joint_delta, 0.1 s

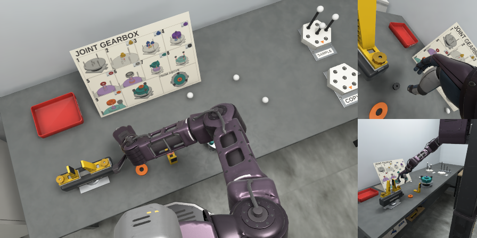R joints 55 14 -109 89 12 -58 88, 429 66 134, 0 0 -100, 93 36 0, 38, tips 12 14 104, 20 65 106, 5 64 106, -8 34 56, -18 33 50. Torso joints 927. Base. Camera 111 -36 1207, 31 -9 -95, -28 -96 0

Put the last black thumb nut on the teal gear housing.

R481488474420479616457500t500499500i500500500m500500500r500500500l500500499 B500500500
